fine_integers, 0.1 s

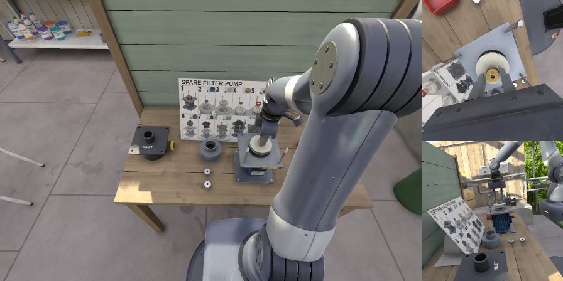R 451 -21 222, -1 0 -100, -99 13 1, 34. Base. Camera 14 156 799, 59 2 -81, 4 -100 0
45082,-2092,22172,20632,-23577,-97,3414,0,0,0

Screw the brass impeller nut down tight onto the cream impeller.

45042,-2063,22228,25983,-17566,-169,3414,-2,-6,-2
